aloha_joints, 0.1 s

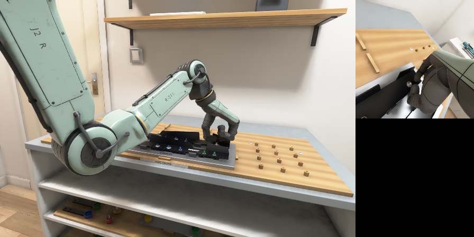R joints 8 10 109 -18 -89 32, 600 -115 46, 0 6 -100, 72 -69 -4, 3, tips 22 39 125, 25 71 127, 8 53 81, -13 49 72. Torso joints 678. Base. Camera -8 -375 312, 78 56 -27, 59 -81 3
[0.134, 0.169, 1.904, -0.315, -1.550, 0.565, 0.03, 0.022, 0.039, 0.125, 0.025, 0.071, 0.127, 0.008, 0.053, 0.081, -0.013, 0.049, 0.072, 0.678, 0.000, 0.000, 0.000]

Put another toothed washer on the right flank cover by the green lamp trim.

[0.133, 0.170, 1.902, -0.316, -1.550, 0.565, 0.06, 0.022, 0.038, 0.127, 0.024, 0.075, 0.130, 0.008, 0.053, 0.088, -0.013, 0.049, 0.078, 0.678, 0.000, 0.000, 0.000]
